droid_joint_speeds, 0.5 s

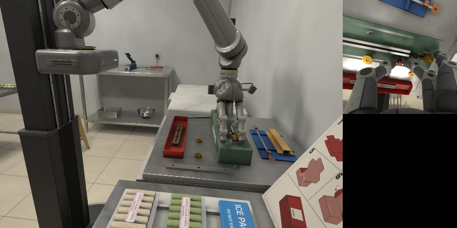R joints -13 50 -25 100 19 40 42, 615 -73 87, 1 -5 -100, 17 -98 5, 17, tips 0 -21 175, 30 95 176, 0 19 178, -30 95 176. Torso joints 943. Base. Camera 499 -794 366, -10 94 -32, 99 11 3

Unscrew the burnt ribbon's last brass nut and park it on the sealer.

[0.36, -0.15, 0.22, -0.14, -0.40, 0.14, -0.96, 0.79, 0.000, -0.013, 0.003, 0.000, 0.046, -0.031, 0.000, 0.012, 0.000, 0.000, 0.048, -0.031, 0.000, 0.000, 0.000, 0.000]
